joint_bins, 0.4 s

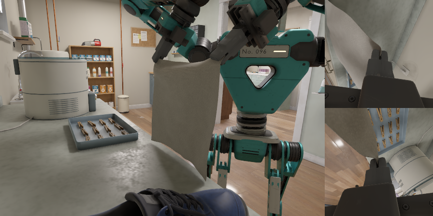R joints 151 50 -129 125 -65 115 -162, 297 -323 279, -14 -56 -82, 66 -67 34, 2. L joints 94 11 -72 94 79 -67 125, 464 -137 281, 32 -62 -72, 51 -52 68, 2. Torso joints 220. Camera 923 -123 272, -94 -27 -22, -28 96 1

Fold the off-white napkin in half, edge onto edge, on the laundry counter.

132 128 117 123 121 123 118 1 127 121 127 116 127 130 122 0 128
